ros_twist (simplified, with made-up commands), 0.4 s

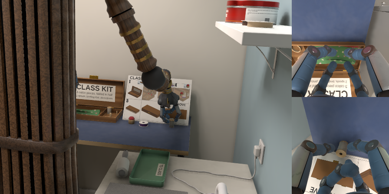R 676 -441 59, 26 -17 -95, 56 83 0, 45, tips 0 -33 179, 37 0 178, -1 33 179, 26 0 113. L 547 191 179, 14 1 -99, -77 63 -10, 34, tips 0 27 179, 27 0 179, 0 -27 179, -27 0 179. Base. Camera -1178 -740 673, 94 24 -25, 26 -97 4

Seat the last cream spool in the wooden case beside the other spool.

right_twist: {linear: {x: -0.001, y: 0.001, z: -0.029}, angular: {x: 0.00, y: 0.00, z: 0.00}}
right_gripper: {position: 0.046}
right_thumb: {thumb_x: 0.000, thumb_y: 0.000, thumb_z: 0.000}
right_index: {index_x: 0.000, index_y: 0.000, index_z: 0.000}
right_middle: {middle_x: 0.000, middle_y: 0.000, middle_z: 0.000}
right_ring: {ring_x: 0.000, ring_y: 0.000, ring_z: 0.000}
left_twist: {linear: {x: 0.000, y: 0.000, z: 0.000}, angular: {x: 0.00, y: 0.00, z: 0.00}}
left_gripper: {position: 0.034}
left_thumb: {thumb_x: 0.000, thumb_y: 0.000, thumb_z: 0.000}
left_index: {index_x: 0.000, index_y: 0.000, index_z: 0.000}
left_middle: {middle_x: 0.000, middle_y: 0.000, middle_z: 0.000}
left_ring: {ring_x: 0.000, ring_y: 0.000, ring_z: 0.000}
cmd_vel: {linear: {x: 0.000, y: 0.000}, angular: {z: 0.000}}
